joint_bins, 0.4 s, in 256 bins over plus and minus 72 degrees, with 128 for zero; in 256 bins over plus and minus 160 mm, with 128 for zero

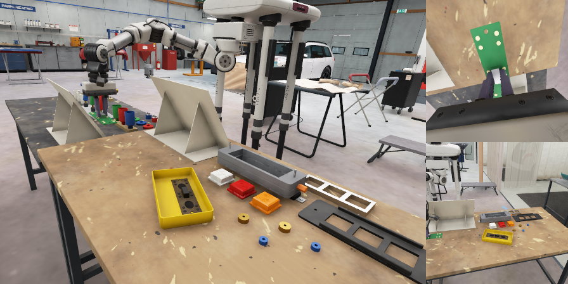R joints 39 111 -115 79 -63 71 -59, 841 -43 135, 1 0 -100, 100 -1 1, 15. Torso joints 682. Base. Camera 1152 964 407, -63 -69 -36, -76 65 6

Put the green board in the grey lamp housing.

140 126 140 145 118 133 135 21 129 128 128 128
